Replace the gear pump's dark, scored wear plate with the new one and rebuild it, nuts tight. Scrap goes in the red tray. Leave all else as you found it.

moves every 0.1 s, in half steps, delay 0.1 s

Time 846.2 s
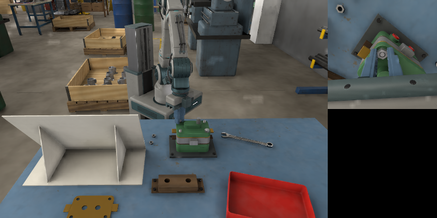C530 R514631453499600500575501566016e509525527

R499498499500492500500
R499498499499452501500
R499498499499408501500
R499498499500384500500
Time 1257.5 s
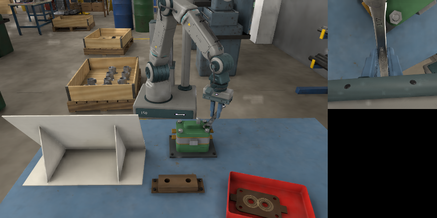C530 R552630460499600500414500551016e508524519

hold
hold
R500498500
hold
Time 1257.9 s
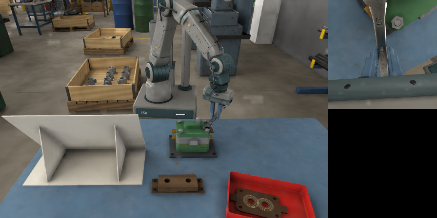C530 R552630459499600500414500551016e508525519

R499500499
R498500493
R496500486
R498498487
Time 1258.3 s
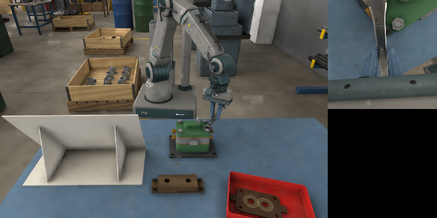C530 R552630458499600500414499551016e508525518

R501498493500502500500
R510498492500514500500
R519500488500524500500
R523500483500530500500
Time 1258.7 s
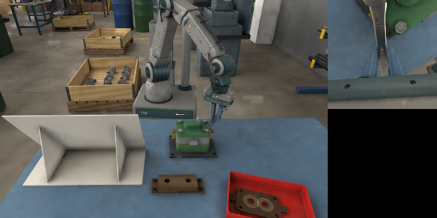C530 R553630456498600500419499559016e509526516

R525498482499532499500
R524498479499532499500
R523498478499532499500
R523498475499534499500
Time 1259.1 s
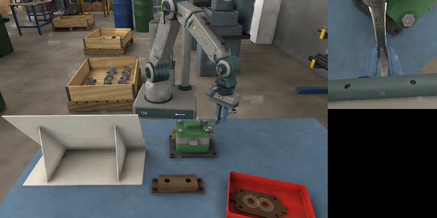C530 R558630451498600500438499578016e513528513

R521500473499534499500
R518500471497532497500
R517498469497532497500
R517498467497534497500
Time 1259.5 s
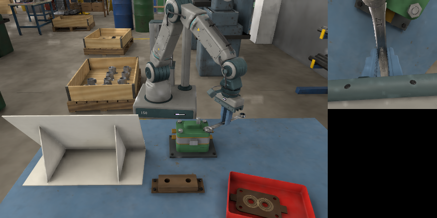C530 R561630447498600500455499589016e517531510

R515498465497534497500
R514500464497534497500
R511500464497532497500
R509500473497520497500
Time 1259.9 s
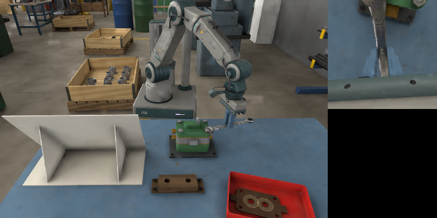C530 R563630442498600501478499597016e520533507

hold
hold
R504498477496514499500
R505498464496528499500
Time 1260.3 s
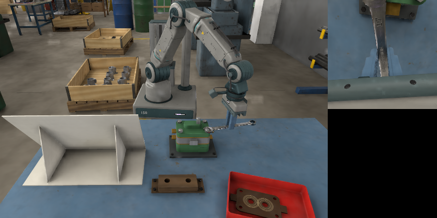C530 R563630440498600501486499599016e521534506

R503498457496534499500
R501498457496534499500
R499498456494534497500
R496498456494534497500
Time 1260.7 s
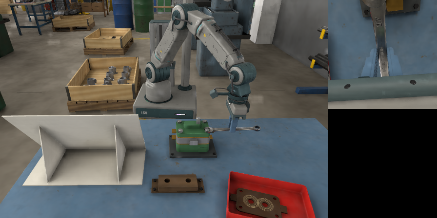C530 R563630435499600502510498600016e523537503

R493500454494536497500
R491500454496534499500
R490500464494522500500
R492498474493510499500
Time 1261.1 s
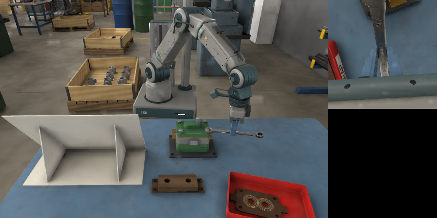C530 R563630431499600502527498596016e525539501

hold
hold
R497498492494498500500
R500498503494492500500
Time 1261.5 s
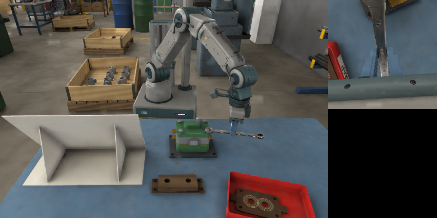C530 R563630430499600501526499597016e524539501

R500498506496490499500
R500500506
R511500502
R524500503
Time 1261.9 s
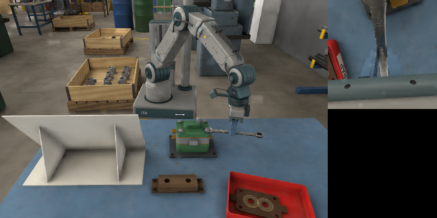C530 R563630431500600500523500597016e524538502

R530498503
R527498503
R516500501
hold
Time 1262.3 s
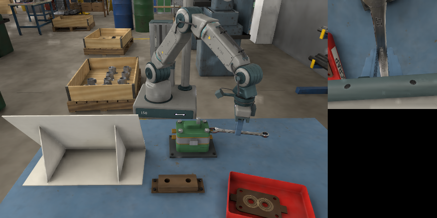C530 R569630432499600500523501597016e527539502

hold
hold
R497498500
R497494500
R501480501
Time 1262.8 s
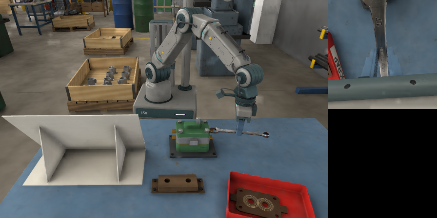C530 R569630432500600500522500597016e527539502

R506468508500502500500
R520484526500504500500
R535514545501508501500
R547546558500510503500
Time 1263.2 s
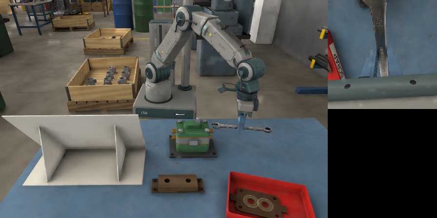C530 R574629438499600500526500596016e528538505

R552566565500512500500
R549578565500512500500
R544582559500510500500
R535580545500508500500
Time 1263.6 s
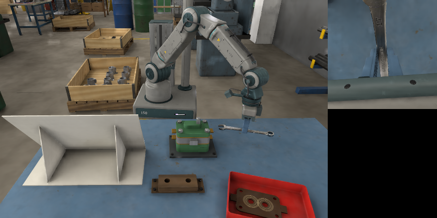C530 R583643449499600500533501594016e535540508

R524572533
R512552516
R503534506
R499518499
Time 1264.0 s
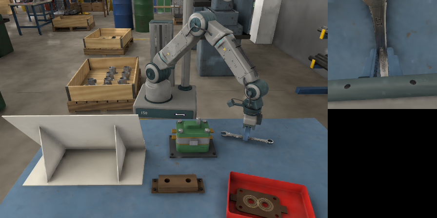C530 R587655453499600500535501594016e540544507

R499510499
hold
hold
R500500500499502499500
hold
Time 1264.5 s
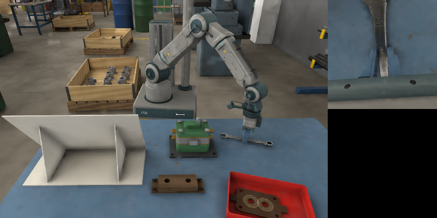C530 R587657453499600500535501594016e541545506

hold
R499500501500500500512
hold
hold
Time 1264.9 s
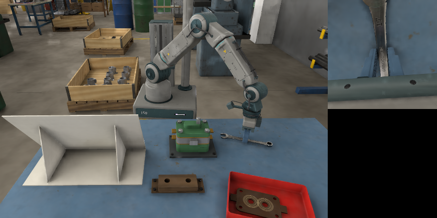C530 R587657453499600499535501593028e541545507

hold
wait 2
R499478501
R496454504500500500540
R489428512500500500540
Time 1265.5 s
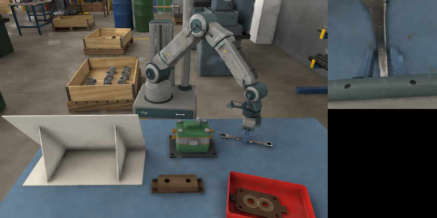C530 R586654454499600499536501593028e539543508

R480416519500500500540e456454531
R474408525500500500540
R472408528500500500540
R472412531500500500540
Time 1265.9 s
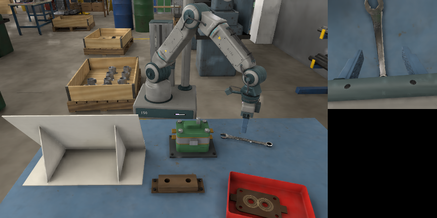C530 R582637458499600499536501593068e530533516

R473416530500500500540
R476432524503500500537
R482450516
R492476509
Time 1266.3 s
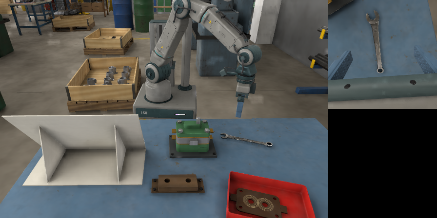C530 R577621464500600500536501593110e522527523

R497492503
hold
hold
hold
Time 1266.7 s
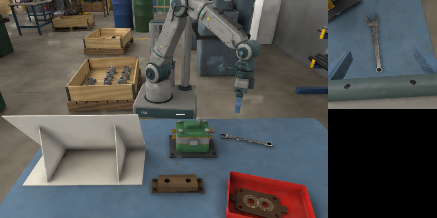C530 R576619464499600500536500593110e521526524

hold
hold
hold
hold
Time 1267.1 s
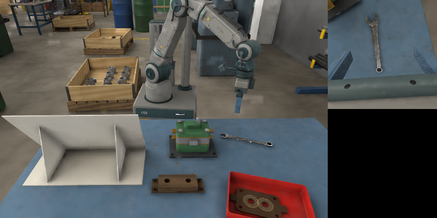C530 R576619464499600500536500593110e521526524

hold
hold
hold
hold
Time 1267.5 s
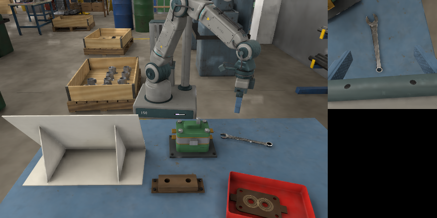C530 R576619464499600500536500593110e521526524

done
